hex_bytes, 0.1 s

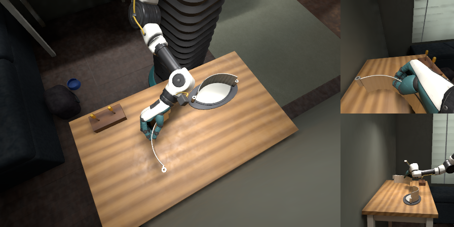R -45 590 137, 2 73 -68, -99 -9 -13, 0, tips 16 43 123, 20 55 125, 3 51 125, -12 47 121, -28 51 109. Base. Camera 693, 3 93 36, 100 -3 0

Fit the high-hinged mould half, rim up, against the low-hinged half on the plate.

82778B80788F817750FFF800800800800800800800800800800800800800800800800800800
